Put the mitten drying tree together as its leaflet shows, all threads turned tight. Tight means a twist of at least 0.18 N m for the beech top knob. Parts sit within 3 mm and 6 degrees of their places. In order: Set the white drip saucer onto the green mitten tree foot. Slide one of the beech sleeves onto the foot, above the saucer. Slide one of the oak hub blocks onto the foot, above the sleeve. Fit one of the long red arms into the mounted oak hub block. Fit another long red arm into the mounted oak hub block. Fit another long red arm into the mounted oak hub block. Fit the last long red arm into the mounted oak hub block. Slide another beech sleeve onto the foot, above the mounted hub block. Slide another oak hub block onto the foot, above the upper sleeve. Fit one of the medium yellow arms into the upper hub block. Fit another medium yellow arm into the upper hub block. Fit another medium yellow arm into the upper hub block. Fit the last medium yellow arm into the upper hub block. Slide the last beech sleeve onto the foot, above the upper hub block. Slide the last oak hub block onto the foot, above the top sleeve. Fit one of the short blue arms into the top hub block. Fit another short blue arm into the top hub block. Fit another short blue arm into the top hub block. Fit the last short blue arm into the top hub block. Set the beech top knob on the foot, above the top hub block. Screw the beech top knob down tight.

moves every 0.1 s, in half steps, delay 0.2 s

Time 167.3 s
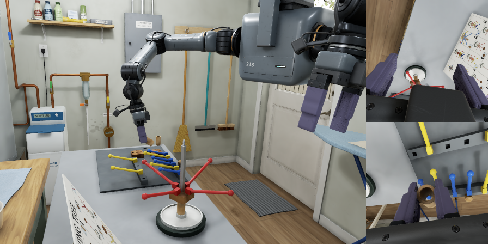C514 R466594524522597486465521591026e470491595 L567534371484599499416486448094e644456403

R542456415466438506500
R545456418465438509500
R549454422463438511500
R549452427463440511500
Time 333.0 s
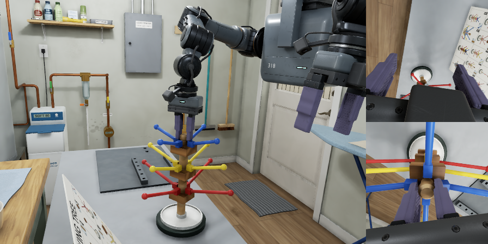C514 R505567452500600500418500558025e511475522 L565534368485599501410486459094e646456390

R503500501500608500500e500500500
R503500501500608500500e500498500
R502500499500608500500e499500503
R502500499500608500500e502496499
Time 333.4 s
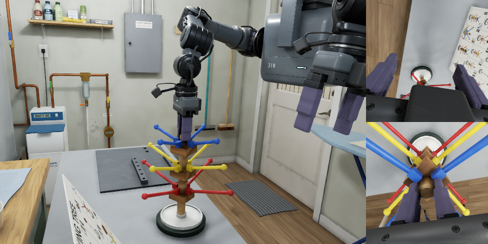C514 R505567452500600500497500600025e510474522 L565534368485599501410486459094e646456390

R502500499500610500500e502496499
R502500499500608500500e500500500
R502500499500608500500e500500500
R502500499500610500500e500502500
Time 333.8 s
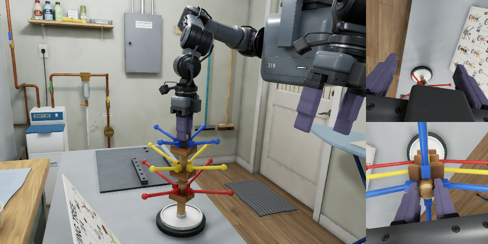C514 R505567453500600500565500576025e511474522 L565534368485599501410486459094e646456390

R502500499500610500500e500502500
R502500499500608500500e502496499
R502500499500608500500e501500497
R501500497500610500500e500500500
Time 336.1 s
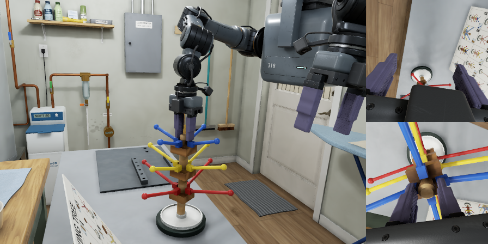C514 R505567452500600500586500450034e512472522 L565534368485599501410486459094e646456390

R500500500500390500500
R500498500500390500500
R500500500500390500500
R500500500498392501500e508482499
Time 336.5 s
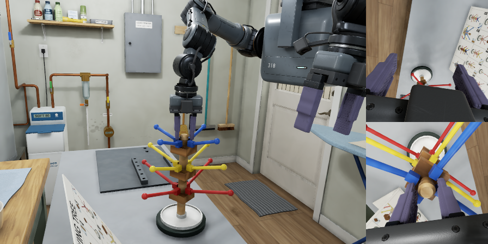C514 R506567452500600500595500530034e515465520 L565534368485599501410486459094e646456390

R500500500500392500500e503494501
R498498501500392500500e498502501
R500500500500390500500e498502501
R500500500500392500500e502498499
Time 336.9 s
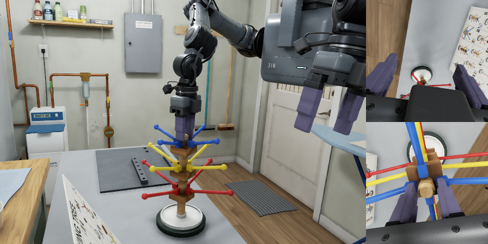C514 R505567452500600500542500591034e516463520 L565534368485599501410486459094e646456390

R502500499500392500500e502498499
R500500500500392500500e500498500
R500500500500390500500e500498500
R500500500500390500500e498502501
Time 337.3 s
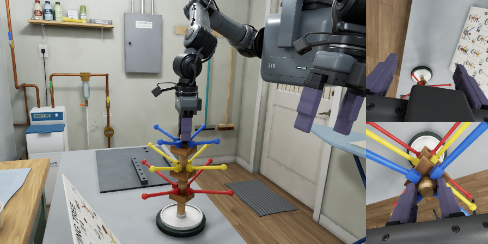C514 R506566452500600500461500592034e516463520 L565534368485599501410486459094e646456390

R500500500500392500500e498504501
R500500500500392500500e500500500
R500500500500390500500e500500500
R500500500500390500500e500500500
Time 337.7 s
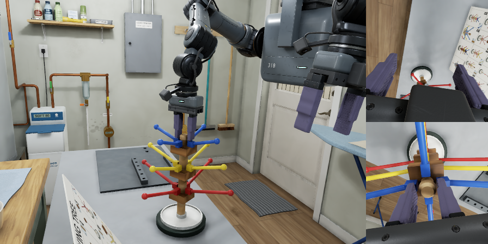C514 R506567452500600500403500524034e516463520 L565534368485599501410486459094e646456390

R500500500500392500500e502496499
R500500500500392500500e502496499
R500500500500390500500e500500500
R500500500500390500500e498504501
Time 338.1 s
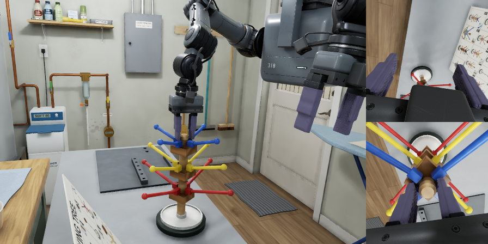C514 R506566452500600500412500453034e516463520 L565534368485599501410486459094e646456390

R500500500500392500500
R500500500500392500500
R500500500502416499466
R500500500502460499500
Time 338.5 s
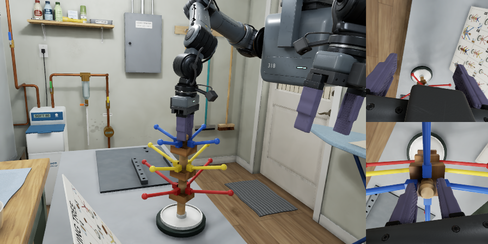C514 R506567452500600500476500403034e518460519 L565534368485599501410486459094e646456390

R500500500500490500500
hold
hold
hold
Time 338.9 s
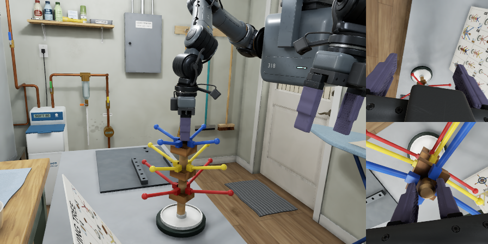C514 R506567452500600500504500400025e519459519 L565534368485599501410486459094e646456390

R500500500500526500500
R500500500500570500500
R500500500500598500500
R500500500500608500500
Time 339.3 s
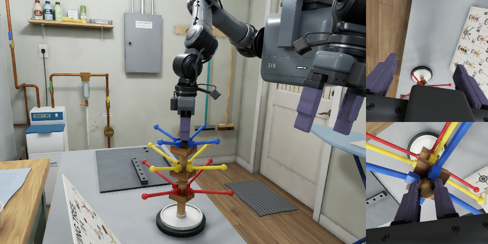C514 R506567452500600500489500401025e518461519 L565534368485599501410486459094e646456390

R500500500500610500500
R500500500498608501500
R500500500498608501500
R500500500500608500500
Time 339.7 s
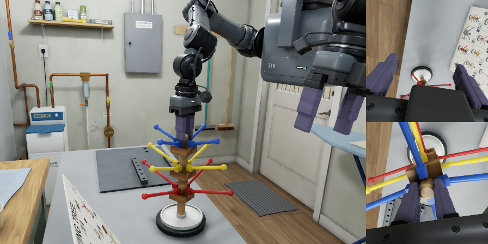C514 R505567452500600500420500441025e514468521 L565534368485599501410486459094e646456390

R501500502500610500500
R501500502500610500500
R501500502500608500500e493512505
R503500501500608500500e499498503
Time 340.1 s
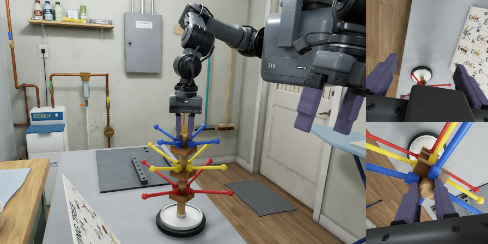C514 R505567452500600500402500519025e511474522 L565534368485599501410486459094e646456390

R503500501500608500500e500500500
R503500501500608500500e500500500
R503500501500610500500e502494499
R503500501500608500500e502496499
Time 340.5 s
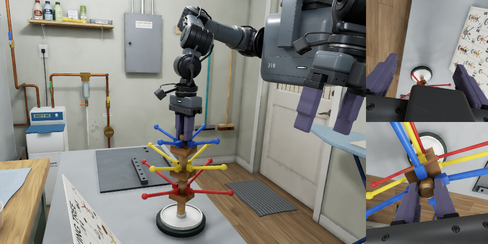C514 R505567452500600500448500585025e510475522 L565534368485599501410486459094e646456390

R503500501500608500500e499500503
R502500499500610500500e499500503
R502500499500610500500e500500500
R502500499500608500500e502496499
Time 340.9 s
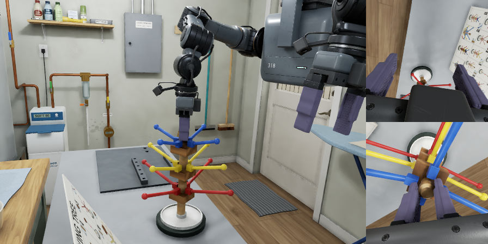C514 R505567452500600500529500596025e511474522 L565534368485599501410486459094e646456390

R502500499498608501500e500498500
R502500499498608501500e498504501
R502500499500610500500e500500500
R501500497500610500500e502496499
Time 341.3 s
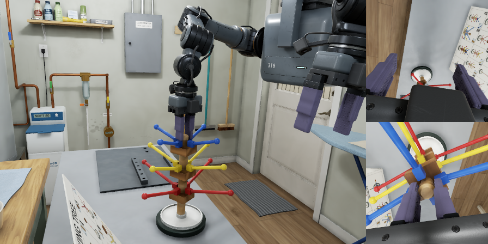C514 R505567453500600500590500544025e510475522 L565534368485599501410486459094e646456390

R501500497500608500500e500502500
R501500497500608500500e500502500
R501500497500610500500e500502500
R499500498500610500500
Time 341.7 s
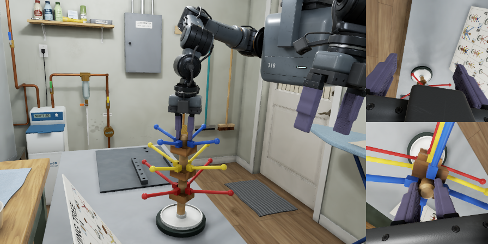C514 R505567453500600500589500454025e511475522 L565535368485599501410486459094e646456390

R499500498501584502500
R499500498501540502500
hold
hold
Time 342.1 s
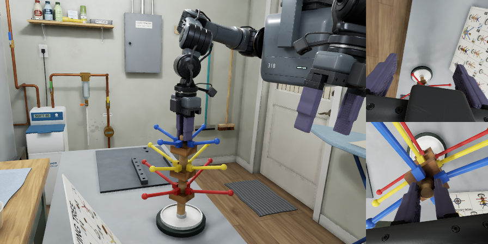C514 R506567452500600500547500412025e510477523 L565534368485599501410486459094e646456390

R499500498500500500510
R499500498500500500509
hold
hold
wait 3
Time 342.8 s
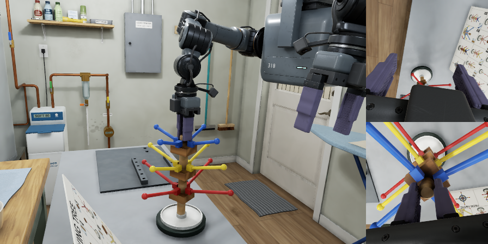C514 R506567452500600500547500411025e510478523 L565534368485599501410486459094e646456390

hold
R501500502500492500500
R500498500500454500500
R500498500500414500500e507474497
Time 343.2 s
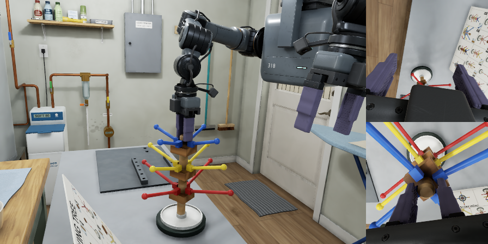C514 R505567452500600500547500412034e510478523 L565534368485599501410486459094e646456390

R500498500500396500500
R500500500500392500500
R500500500500392500500e511472495
R500500500500392500500
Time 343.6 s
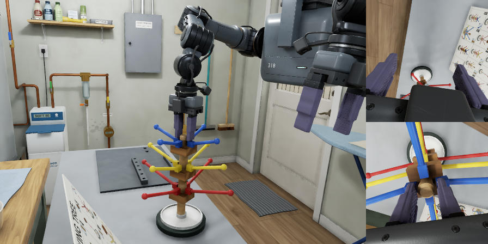C514 R506567452500600500591500458034e511472522 L565534368485599501410486459094e646456390

R500500500500394500500
R500500500500394500500e515468496
R500498500500394500500
R500498500500394500500e510480498
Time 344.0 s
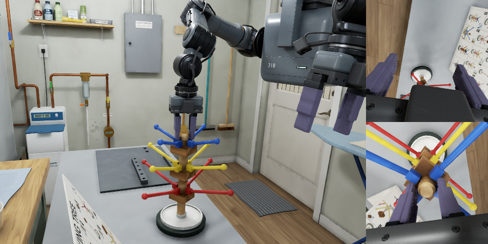C514 R506567452500600500588500547034e515466520 L565534368485599501410486459094e646456390

R500500500500392500500e503494501
R498500501500392500500e501496502
R500500500500394500500e501496502
R500500500500394500500e499500503
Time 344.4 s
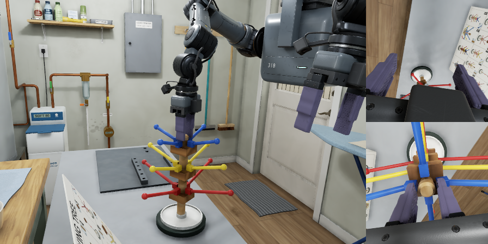C514 R505567452500600500526500597034e516463520 L565534368485599501410486459094e646456390

R500502500500392500500e496506502
R500500500500392500500e496504502
R500498500500394500500e500498500
R500500500500402500466e500500500
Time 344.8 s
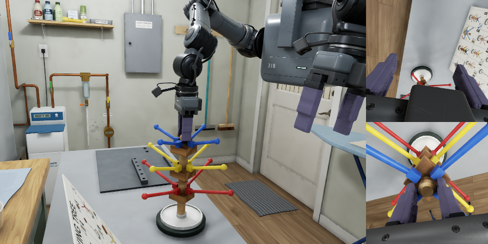C514 R506567452500600500456500590034e516463520 L565534368485599501410486459094e646456390

R500500500500438500500
R500500500500478500500
hold
hold
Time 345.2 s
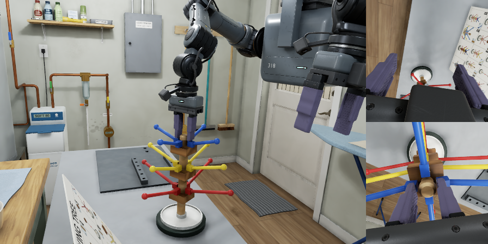C514 R505566453500600500414500551025e516463520 L565534368485599501410486459094e646456390

hold
R502500499499508498500
R501500497499548498500
R501500497500592500500
